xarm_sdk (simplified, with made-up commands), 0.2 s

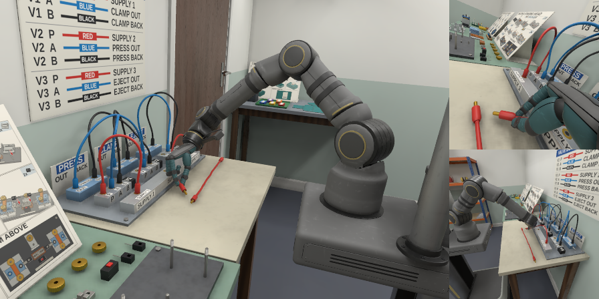R 506 30 29, -23 39 -89, 70 71 13, 0, tips 13 30 105, 15 44 106, 6 37 58. Base. Camera 173 791 402, 25 -92 -31, -96 -29 7
arm.set_servo_cartesian([505.6, 29.7, 28.6, 171.7, -25.8, 139.1])
arm.set_gripper_position(0)
arm.move_thumb(13.2, 29.9, 104.6)
arm.move_index(14.5, 44.3, 105.5)
arm.move_middle(5.6, 36.9, 58.5)
base.move(0.0, 0.0, 0.0)

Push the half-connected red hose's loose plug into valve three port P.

arm.set_servo_cartesian([497.4, 12.0, 77.6, 172.6, -19.5, 137.2])
arm.move_thumb(13.2, 37.9, 102.5)
arm.move_index(14.5, 37.3, 103.6)
arm.move_middle(5.6, 36.9, 55.4)
